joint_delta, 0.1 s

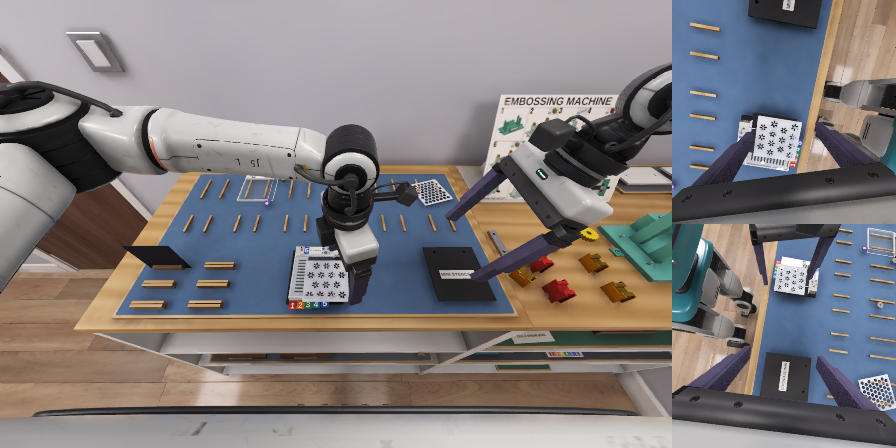R joints 100 72 -91 119 -70 81 -43, 381 -236 1027, 0 34 -94, 100 0 0, 120. L joints 94 11 -96 103 -87 84 20, 367 -16 949, 0 0 -100, -95 -31 0, 114. Torso joints 393. Base. Head 0 50. Camera 147 0 1357, 64 0 -77, 0 -100 0

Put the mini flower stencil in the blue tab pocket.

L499492504483501505407500 B500500500 E501500
